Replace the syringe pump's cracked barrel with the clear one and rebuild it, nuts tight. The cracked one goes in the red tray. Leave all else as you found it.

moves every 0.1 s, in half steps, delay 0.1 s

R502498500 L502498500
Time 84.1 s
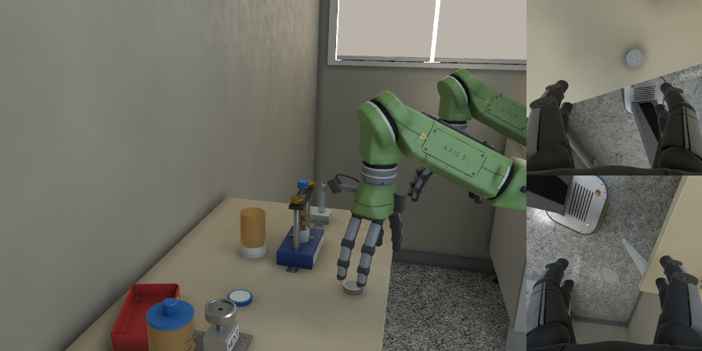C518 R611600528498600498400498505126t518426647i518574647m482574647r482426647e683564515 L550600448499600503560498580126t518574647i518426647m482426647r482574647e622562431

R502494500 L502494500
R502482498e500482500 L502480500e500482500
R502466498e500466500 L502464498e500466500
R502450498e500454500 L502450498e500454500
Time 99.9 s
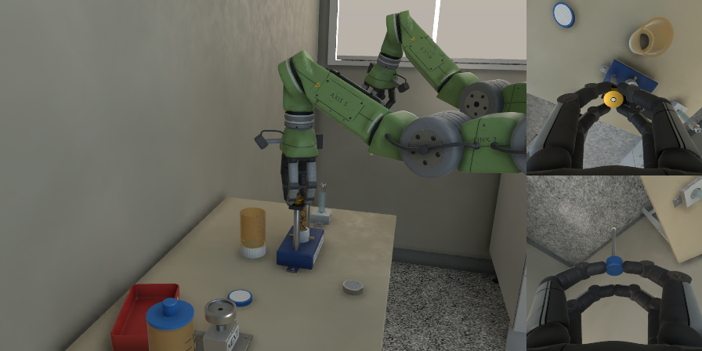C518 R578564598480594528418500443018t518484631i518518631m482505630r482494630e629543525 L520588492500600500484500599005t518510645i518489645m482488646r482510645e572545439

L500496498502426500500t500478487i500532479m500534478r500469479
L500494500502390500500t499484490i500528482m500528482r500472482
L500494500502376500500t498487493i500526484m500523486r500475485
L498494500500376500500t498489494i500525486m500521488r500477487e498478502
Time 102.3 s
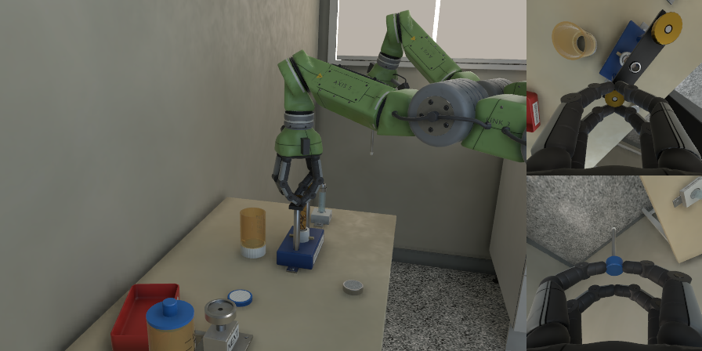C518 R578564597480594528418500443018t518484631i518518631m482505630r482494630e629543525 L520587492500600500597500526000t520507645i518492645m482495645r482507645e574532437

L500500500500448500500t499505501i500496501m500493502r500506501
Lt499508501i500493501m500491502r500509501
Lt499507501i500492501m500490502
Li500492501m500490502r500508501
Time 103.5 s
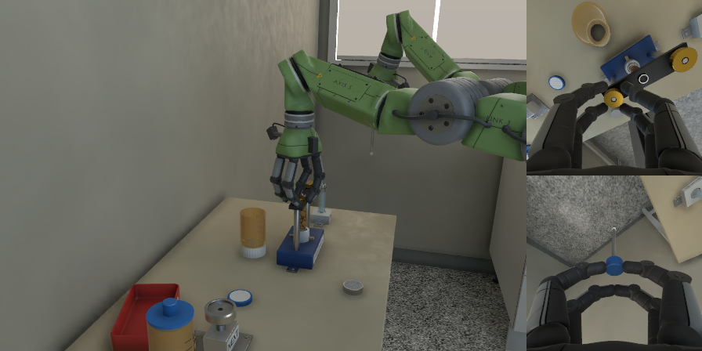C518 R578564598480594528418500443018t518484631i518517631m482505630r482494630e629543525 L520587492500600500583500556017t519516647i518483647m482483647r482516646e574532437

L500500498500616500500
L501500496500616500500
L503498497500616500500
L503498497500616500500
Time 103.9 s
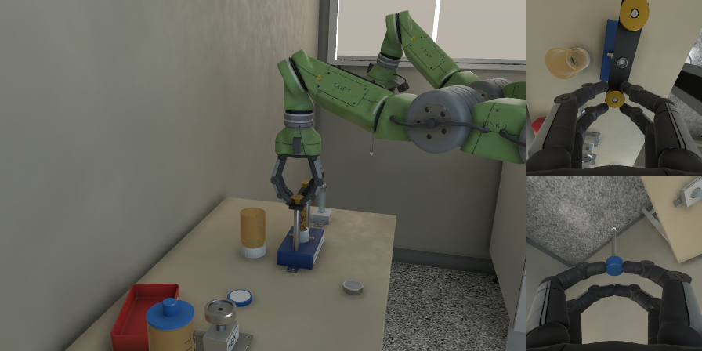C518 R578564598480594528418500443018t518484631i518517631m482505630r482494630e629543525 L520587492500600500597500477016t519516647i518484647m482484647r482516646e573536437

L501500496500616500500
L500498498500616500500
L500498498500616500500
L500498498500616500500
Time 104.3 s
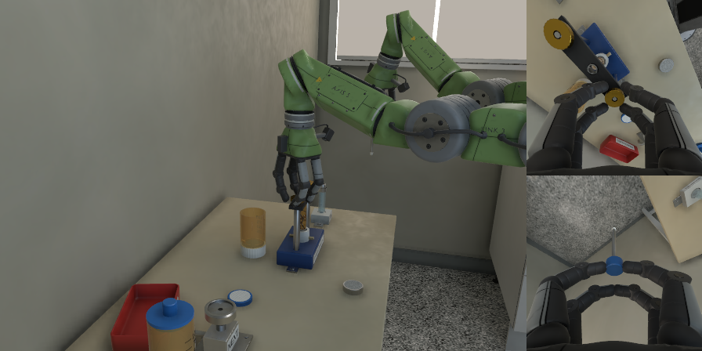C518 R578564598480594528418500443018t518484631i518517631m482505630r482494630e629543525 L520587492500600500547500412016t519516647i518484647m482484647r482516646e573539438

L501500496500616500500
L501500496500616500500
L501500496500614500500
L502498498500614500500
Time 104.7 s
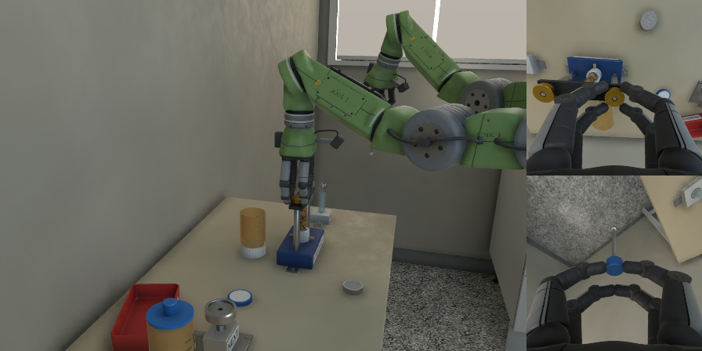C518 R578564598480594528418500443018t518484631i518517631m482505630r482494630e629543525 L520587492500600500465500406016t519516647i518484647m482484647r482516646e573543438

L502498498500616500500
L502498498500616500500
L500498498500616500500e495506503
Re497504503 L500498498500616500500e498496502
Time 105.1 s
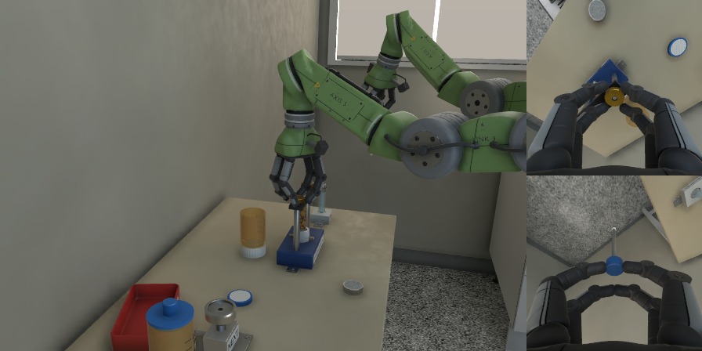C518 R578564598480594528418500443018t518484631i518517631m482505630r482494630e629543525 L520587492500600500407500463016t519516647i518484647m482484647r482516646e572546439

L501500496500616500500
L501500496500616500500e497504503
L501498496500614500500e499500504
L503500497500614500500
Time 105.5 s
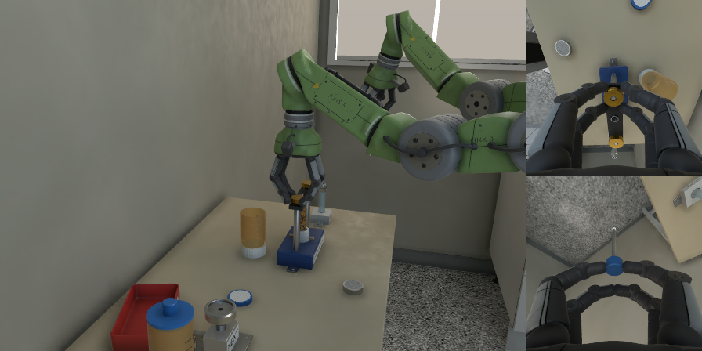C518 R578564598480594528418500443018t518484631i518517631m482505630r482494630e629543525 L520587492500600500411500545016t519516647i518484647m482484647r482516646e572546439

L503502497500590500500t500495500i500505500m500505500r500496500
L500500498500546502500
L500498498i500505500m500505500r500495500
Lt500498499i500503499m500503499r500497499
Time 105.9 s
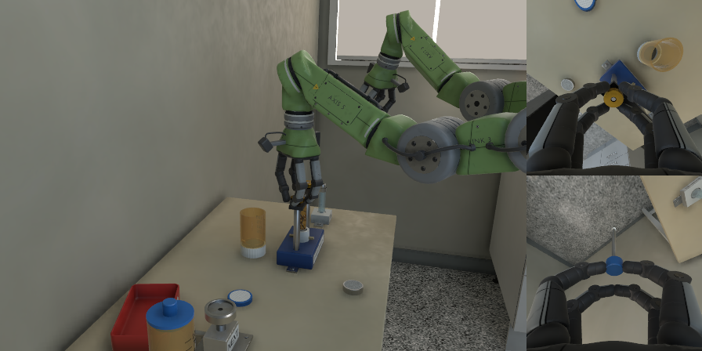C518 R578564598480594528418500443018t518484631i518518631m482505630r482494630e629543525 L520588492500600500453500588010t519512647i518486647m482487647r482514646e571548439

L500498498502474500500t500495497i500509496m500509496r500492497
L500498498502430500500t500499500i500502500m500502500r500499500
L500498498500398500500t500497499i500506498m500506498r500496499
L502498498500386500500t500493497i500512495m500514494r500490496
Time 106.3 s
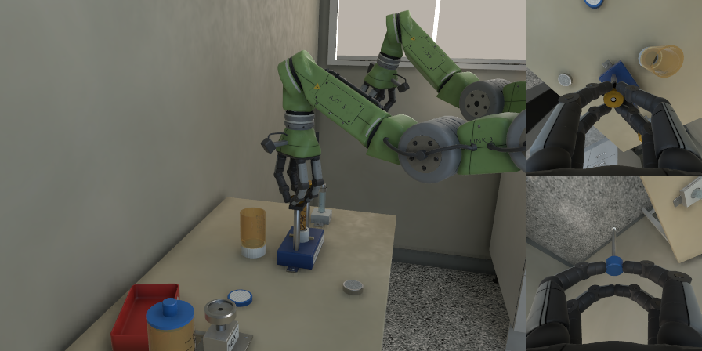C518 R578564598480594528418500443018t518484631i518517631m482505630r482494630e629543525 L520588492499600500435500576004t519509645i518490646m482489646r482510645e572547439

L502498498500384500500t500488495i500519491m500521490r500483492
L500498498502386500500t500489495i500516492m500517492r500485493
L500496498502386500500i500515493r500487494
L500496498500384500500t499493497i500512495m500512495r500490496
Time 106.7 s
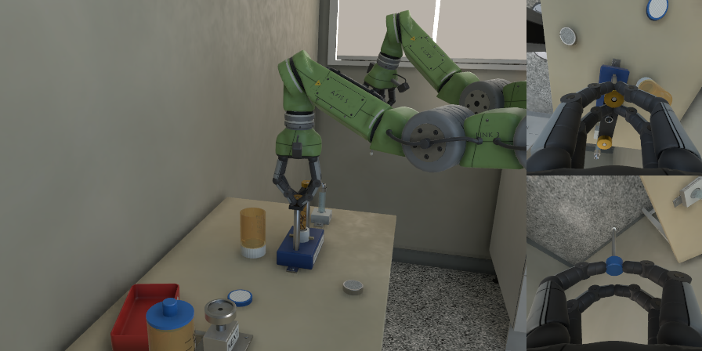C518 R578564598480594528418500443018t518484631i518518631m482505630r482494630e629543525 L520588492500600500400500503000t519507645i518492645m482492645r482507645e573542438

L500496500500384500500t499495498i500509496m500509496r500493497
L500496500500386500500t499498499i500506497m500507497r500495498
L500496498502386500500t499499500i500504499m500505499r500497499
L500498498502384500500t499499500i500503499m500503499r500498499
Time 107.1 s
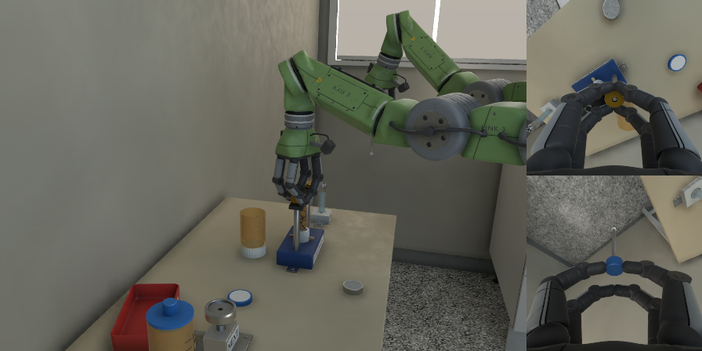C518 R578564598480594528418500443018t518484631i518517631m482505630r482494630e629543525 L520588492500600499431500428000t520507645i518493645m482492645r482507645e573537438

L500498498500384500500t499500500i500501499m500502499r500499499
L500498498500384500500i500501500m500502499r500499500
L500498498500386500500t499500500m500501499r500499500e498490502
L500498498500386500500i500500501m500501500r500499500e498500502
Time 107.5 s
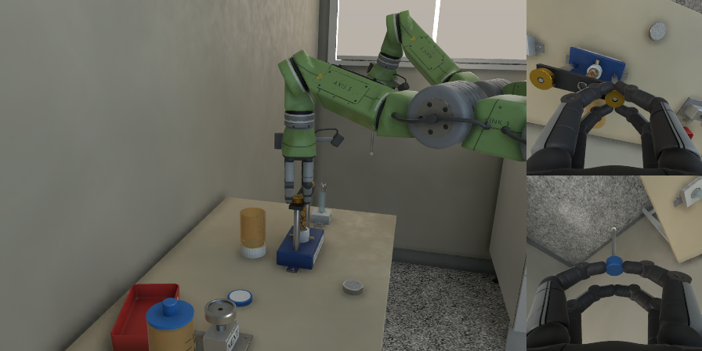C518 R578564598480594528418500443018t518484631i518517631m482505630r482494630e629543525 L520587492500600500507500400000t520508646i518492646m482491646r482509646e574533437

L501498496500384500500t499500500r500499500e498502502
L503498497500384500500i500499500
Re498498502 L502498498500384500500m500501500e498502502
L502498498500384500500r500500499
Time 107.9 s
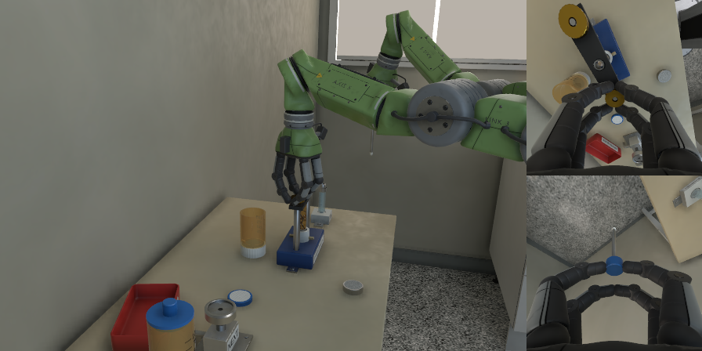C518 R578564598480594528418500443018t518484631i518517631m482505630r482494630e629543525 L520587492500600500572500431001t520509646i518492647m482491646r482509646e574532437

L502498498502384500500r500501500
L502498498502386502500
L502498498500386500500
L502498500500386500500t499500500
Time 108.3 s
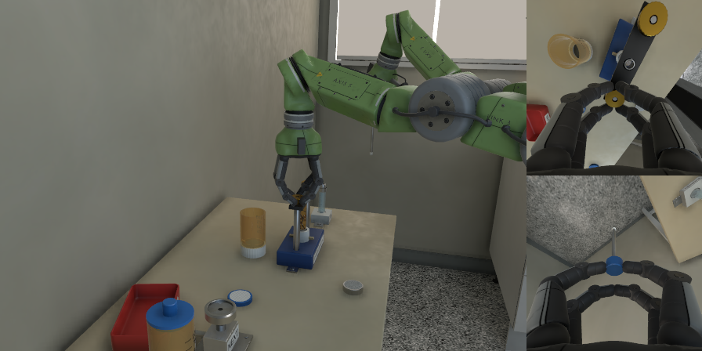C518 R578564597480594528418500443018t518484631i518517631m482505630r482494630e629543525 L520587492500600500598500518001t519509646i518491646m482491647r482510646e574530437

L502500500500384500500
Rt500513493 L502498500500384500500m500501499
L502498500502410500500t499501500i500499500m500500499
L500498500502452502500t499504501i500497500m500498500r500503501
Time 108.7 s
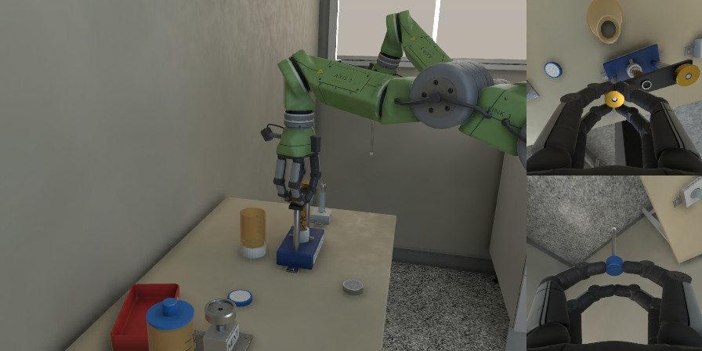C518 R578564597480594528418500443018t518484631i518517631m482505630r482494630e629543525 L520587492500600500553500585001t519508646i518491646m482490647r482510646e574525437

Lt499507501i500494500m500496500r500506501
L500498498500498500500i500494500m500495500
L500500498t500504500i500494500m500495500r500506500
Lr500503500
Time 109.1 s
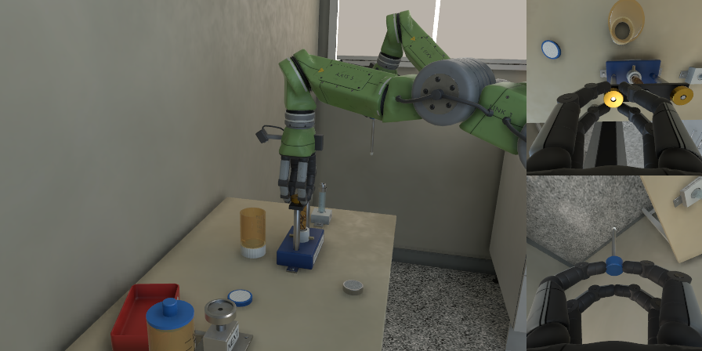C518 R578564598480594528418500443018t518484631i518517631m482505630r482494630e629543525 L520587492500600500534500594012t518514647i518486646m482486647r482514647e574524437

Li500499500m500499500r500501500
hold
hold
L503496497
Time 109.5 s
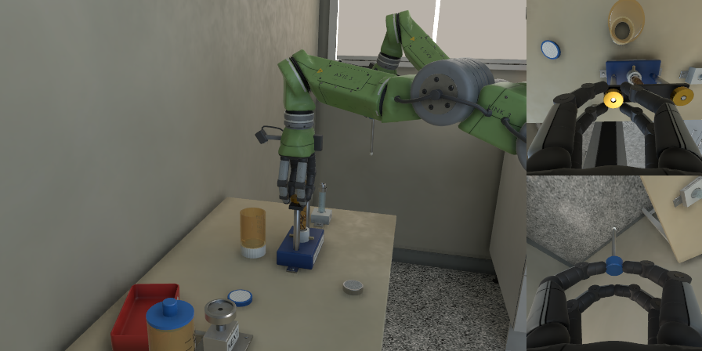C518 R578564598480594528418500443018t518484631i518517631m482505630r482494630e629543525 L520587492500600500534500594016t518516646i518483646m482483647r482516647e574524437

hold
L501498496
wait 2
L501500496500548500500
L503498497500596500500
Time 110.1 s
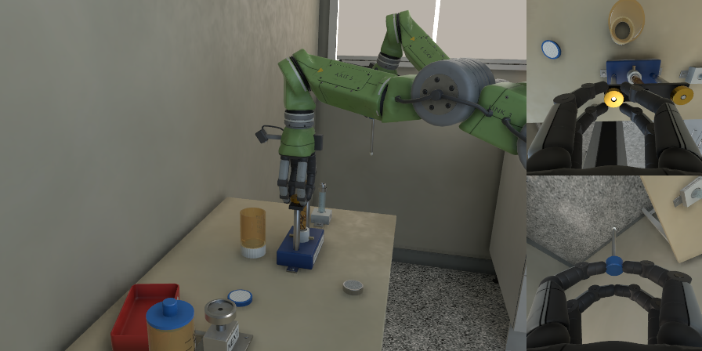C518 R578564598480594528418500443018t518484631i518517631m482505630r482494630e629543525 L520587492500600500534500594016t518516646i518483646m482483647r482516647e574524437

L503498497500618500500
L502498498500620500500
L500500498500620500500
L501500496500618500500
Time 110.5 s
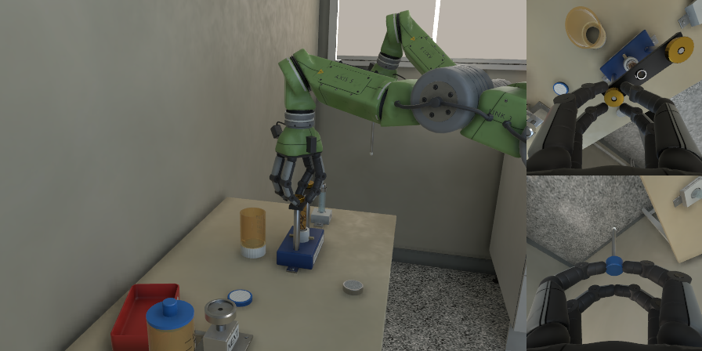C518 R578564598480594528418500443018t518484631i518517631m482505630r482494630e629543525 L520587492500600500590500544016t518516646i518483646m482483647r482516647e574527437

L501500496500618500500
L501500496500620500500
L500498498500620500500
L502498498500620500500
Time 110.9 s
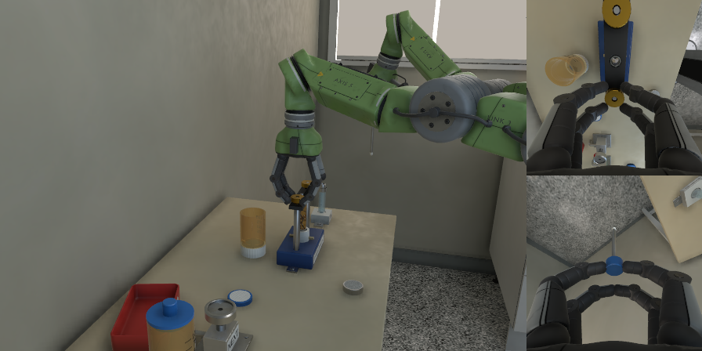C518 R578564598480594528418500443018t518484631i518517631m482505630r482494630e629543525 L520587492500600500592500460016t518516646i518483646m482483647r482516647e574531437

L500498498500620500500
L501500496500618500500
L501500496500618500500
L503500497500620500500
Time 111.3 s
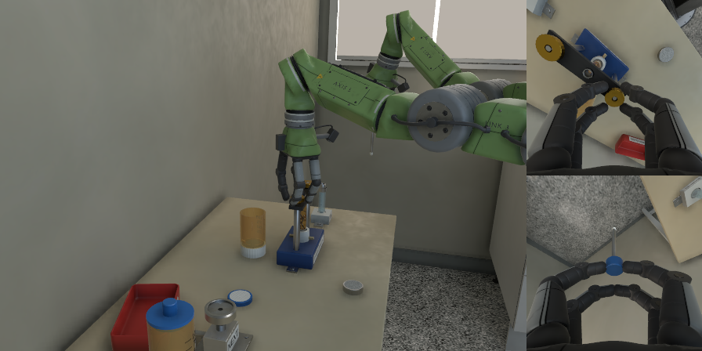C518 R578564598480594528418500443018t518484631i518517631m482505630r482494630e629543525 L520587492500600500529500404016t518516646i518483646m482483647r482516647e574535437

L500498498500620500500
L500498498500620500500
L500498498500618500500
L503498497500618500500
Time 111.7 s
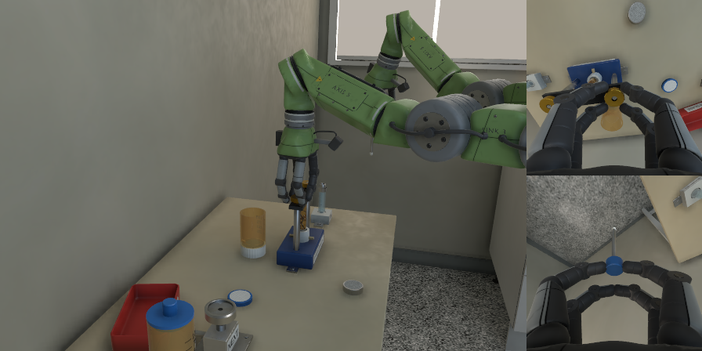C518 R578564598480594528418500443018t518484631i518517631m482505630r482494630e629543525 L520587492500600500445500416016t518516646i518483646m482483647r482516647e573539437

L501498496500620500500
L500500498500620500500
L500500498500618500500
L503498497500618502500
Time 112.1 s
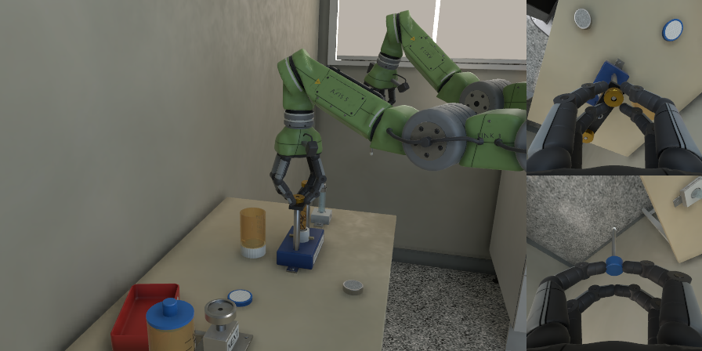C518 R578564598480594528418500443018t518484631i518517631m482505630r482494630e629543525 L520587492500600500401500488016t518516646i518483646m482483647r482516647e572543438

L503498497500620502500
Rt500513494i500476483 L503500497500620500500e495510503
L500498498500620500500e495500503
L500498498500610500500t500497500i500502500m500503500r500497500
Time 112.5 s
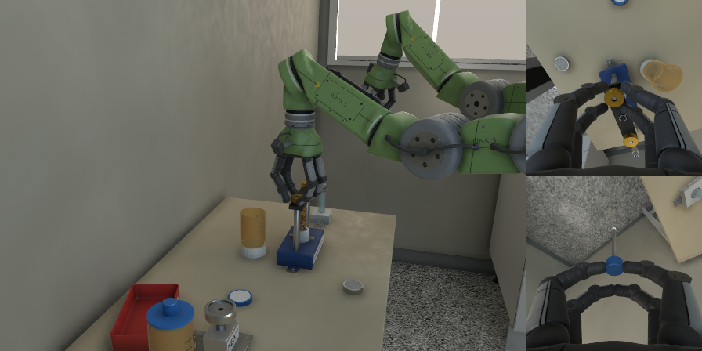C518 R578564598480594528418500443018t518484631i518517631m482505630r482494630e629543525 L520587492500600500427500568016t518516646i518483646m482483647r482516647e572546439

L500498498500570500500t500495500i500504500m500505500r500495500
Lm500505500r500495500
L501500496500504500500t500497500i500504500m500504500r500496500
L503500497500492500500t500499499i500502499m500504498r500497498
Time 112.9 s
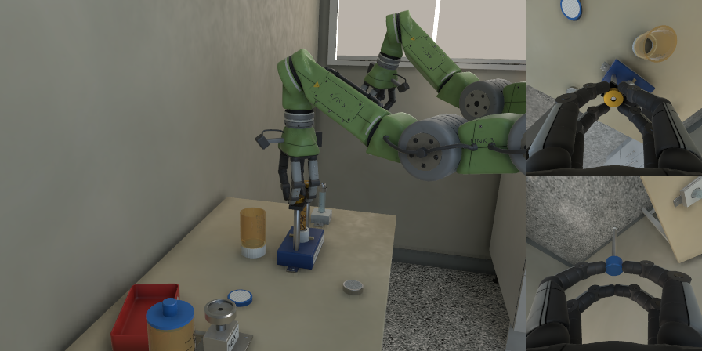C518 R578564598480594528418500443018t519484631i518517631m482505630r482494630e629543525 L520587492500600500471500596009t518512647i518486646m482487647r482513647e572547439

L503500497500452500500t500495498i500507497m500509496r500492496
L501498496500408500500t500493497i500510496m500511495r500489495
L500498498500386500500t500492496i500511495m500512495r500489495
L500496498502384500500t500492496i500511495m500512495r500489495
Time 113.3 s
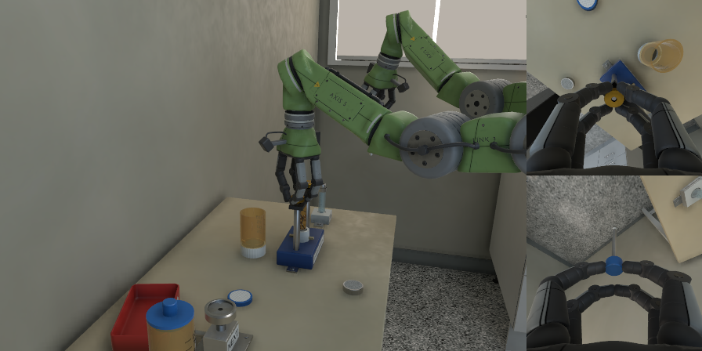C518 R578564598480594528418500443018t519484631i518517631m482505630r482494630e629543525 L520587492500600500441500581003t518510646i518490645m482491645r482508645e572545439

L501496496502384502500t500492496i500512494m500513494r500487494
L501496496500382500500t500491495i500514493m500515492r500486493
L500496498500382500500m500514493
L500496498500382500500t499491496i500513494
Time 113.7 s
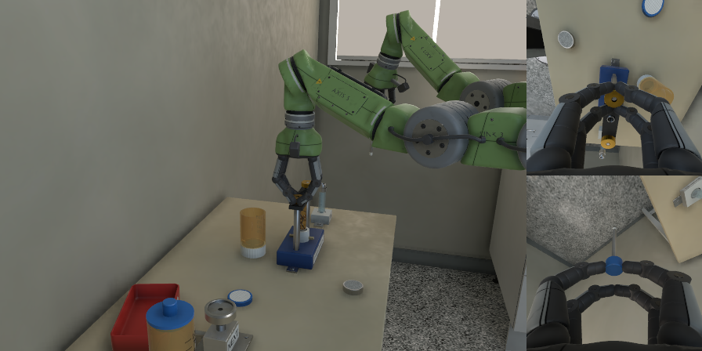C518 R578564598480594528418500443018t519484631i518517631m482505630r482494630e629543525 L520587492500600500400500509000t519508644i518492644m482492645r482507644e573540438

L500494498500384500500
L501496496500382500500
L502496498500382500500t499492496
L502496498500382500500e500486500
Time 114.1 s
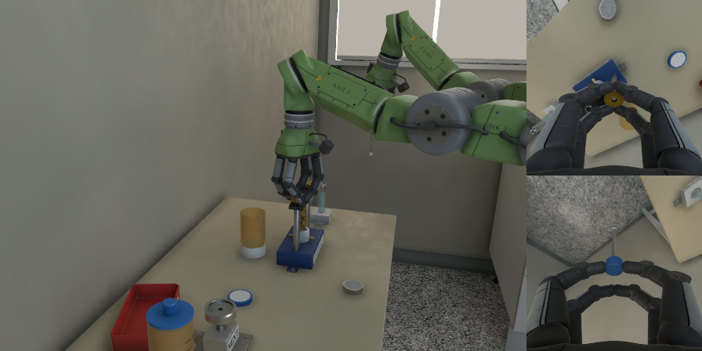C518 R578564598480594528418500443018t519484631i518517631m482505630r482494630e629543525 L520587492500600500428500431000t519507644i518492644m482493644r482507644e574535437

L502496498502384500500e500496500
L501496496502384500500
L500496498500382500500e498496502
Re497500503 L502496498500382500500e497506503
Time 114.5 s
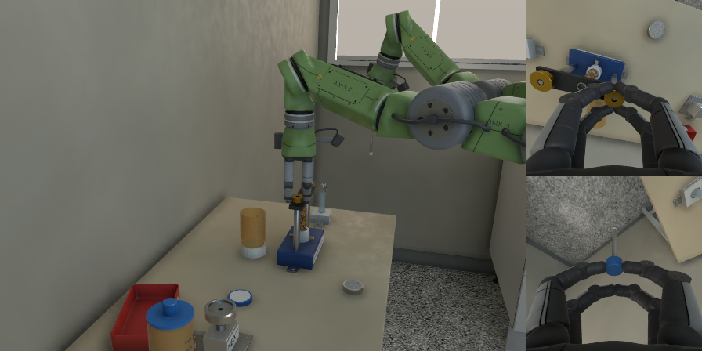C518 R578564598480594528418500443018t519484631i518517631m482505630r482494630e629543525 L520587492500600500504500400000t519507644i518492644m482493644r482507644e574533437

L502496498500382500500e497502503
L500496498500382500500e498500502
L502496498500382500500e498496502
L502496498500382500500e498500502
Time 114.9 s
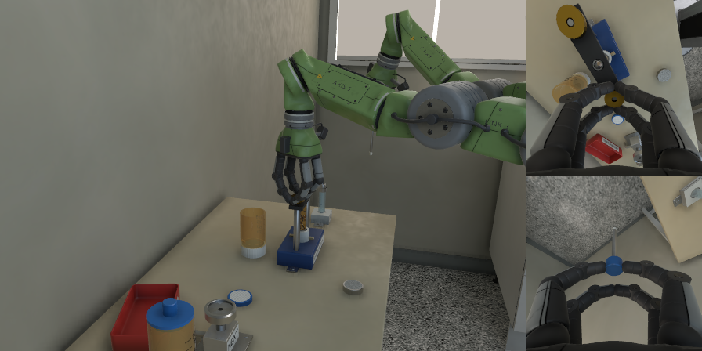C518 R578564598480594528418500443018t519484631i518517631m482505630r482494630e629543525 L520587492500600500578500438000t519507644i518492644m482493644r482507644e574533437

L500496498500382500500e498500502
L502496498500382502500e498498502
L502496498500382502500e500500502
L500496498502382500500
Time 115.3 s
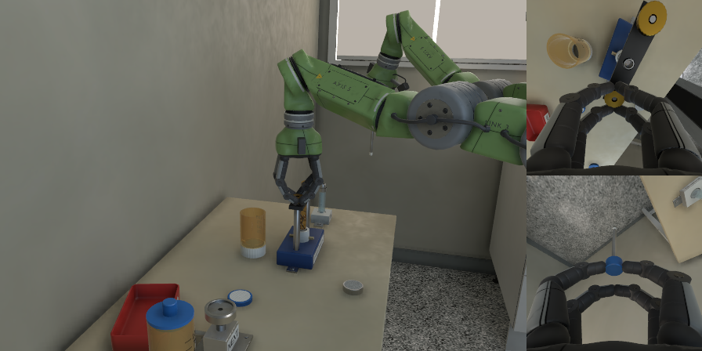C518 R578564598480594528418500443018t519484631i518517631m482505630r482494630e629543525 L520587492500600500598500518000t519507644i518492644m482493644r482507644e574533437

L500496498502382500500
L500496498500390500500t499494497i500509496m500510495r500490495
L500496498500430500500t500498499i500503499m500504499r500496499
L500496498500472500500t500501500i500499500m500499500r500501500
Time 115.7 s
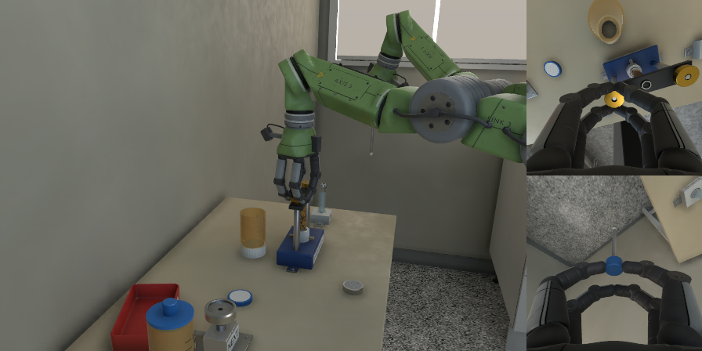C518 R578564598480594528418500443018t519484631i518517631m482505630r482494630e629543525 L520587492500600500553500585000t519507644i518492644m482493644r482507644e574530437

Lt500501500i500499500m500499500r500501500
Lt500502500i500499500m500499500r500502500
L500498498500500500500t500502500i500498500m500498500r500502500
Li500498499m500498499e498526502
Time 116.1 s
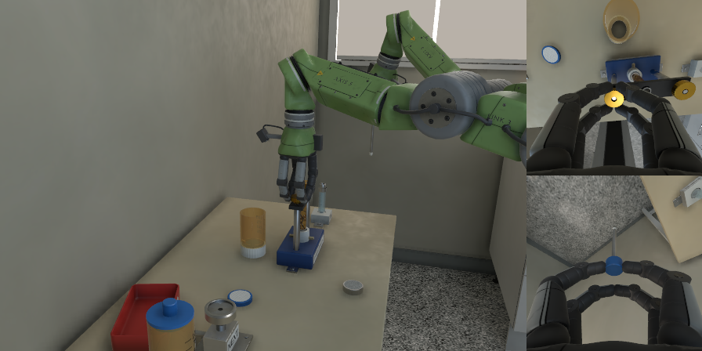C518 R578564598480594528418500443018t519484631i518517631m482505630r482494630e629543525 L520587492500600500541500591004t519510645i518490645m482490645r482510645e574529437

Lt500502500r500502499
Lt500501500i500499499
hold
Lt500502500i500497500m500498500r500503500
Lt499505501i500495502m500494501r500506501
